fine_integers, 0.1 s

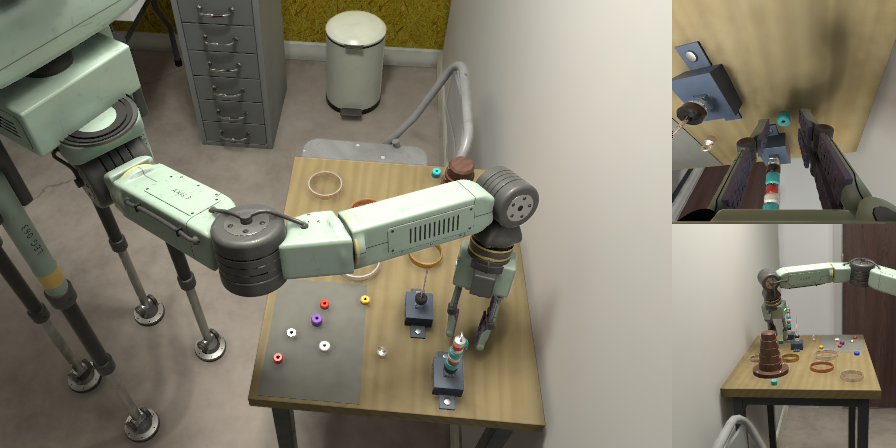R 837 131 40, 10 -33 -94, 96 28 0, 36. Base. Camera 911 -391 875, -34 54 -77, 84 54 1
83745,13103,4010,17081,22735,-3020,3581,0,0,0

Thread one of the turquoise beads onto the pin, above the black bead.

83790,12954,3607,17091,22727,-3017,3582,5,2,0
